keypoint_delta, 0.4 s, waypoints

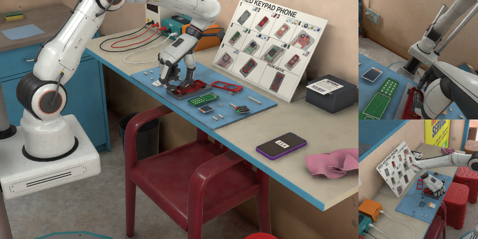R -18 764 1564, 0 100 -8, -87 -4 -49, 2, tips 24 49 155, 25 84 157, 9 61 102, -14 57 91, -31 56 82. Base. Camera 791, -1 49 87, 100 2 0

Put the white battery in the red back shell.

R500472499500500502500500502t500500500i500500500m499500503r500500502l501500502 B500500500
